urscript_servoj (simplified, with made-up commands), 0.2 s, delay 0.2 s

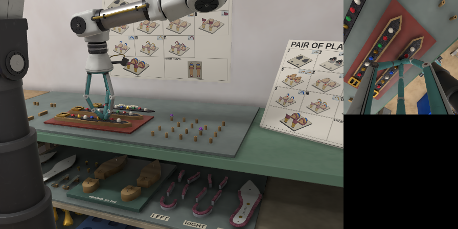R joints 65 25 -104 116 58 -79 -92, 394 20 47, 1 1 -100, -99 -17 -1, 0, tips 0 -5 200, 8 3 200, -3 3 198. Torso joints 511. Base. Camera -456 -575 361, 88 37 -30, 38 -93 -3
servoj([1.1336, 0.4289, -1.8223, 2.0258, 1.0043, -1.3795, -1.6073])
rq_move(255)
set_thumb([0.000, -0.005, 0.200])
set_index([0.008, 0.003, 0.200])
set_middle([-0.003, 0.003, 0.198])
set_torso([0.511])
set_base([0.000, 0.000, 0.0000])

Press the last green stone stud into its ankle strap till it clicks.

servoj([1.1570, 0.5007, -1.8146, 2.0999, 1.0214, -1.3961, -1.6126])
set_thumb([0.000, -0.004, 0.199])
set_index([0.003, 0.001, 0.198])
set_middle([-0.005, 0.003, 0.198])
